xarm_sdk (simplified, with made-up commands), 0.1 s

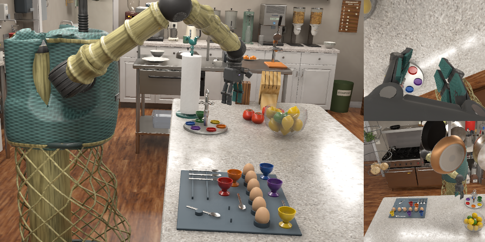R 702 106 199, 0 0 -100, -61 -79 0, 61. Base. Camera 750 -1898 665, -13 95 -28, 99 15 4
arm.set_servo_cartesian([702.4, 106.3, 198.7, -180.0, 0.4, -37.6])
arm.set_gripper_position(463)
base.move(0.0, 0.0, 0.0)

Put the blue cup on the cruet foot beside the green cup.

arm.set_servo_cartesian([721.5, 54.7, 189.5, -180.0, 0.4, -35.6])
base.move(-0.1, 0.0, 0.0)
